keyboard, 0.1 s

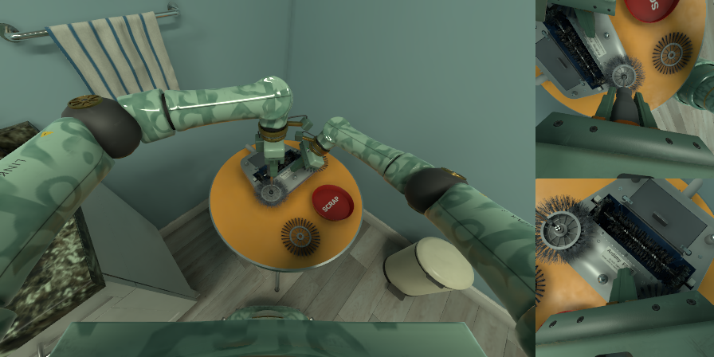R 103 523 458, -52 85 3, -13 -11 99, 0. L 17 396 351, 3 100 0, 4 0 -100, 32. Base. Head 0 52. Camera 1334, 0 79 62, 100 0 0

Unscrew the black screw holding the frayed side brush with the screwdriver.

L> a1 e12 x32
